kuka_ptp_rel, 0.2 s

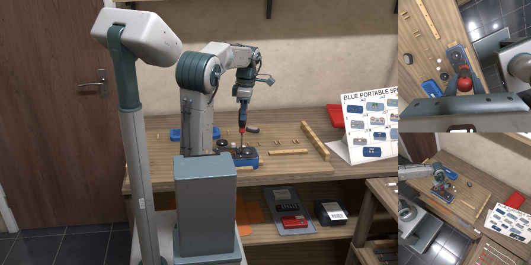R joints 19 -5 -16 109 0 75 -105, 353 -202 267, 1 2 -100, -94 33 -1, 31. Torso joints 412. Base. Camera -734 58 820, 87 -7 -49, -10 -99 -2

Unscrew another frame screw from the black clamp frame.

PTP_REL {A1 1.04, A2 -0.49, A3 1.27, A4 0.50, A5 -0.28, A6 -0.50, A7 25.58}
GRIP(0.0)
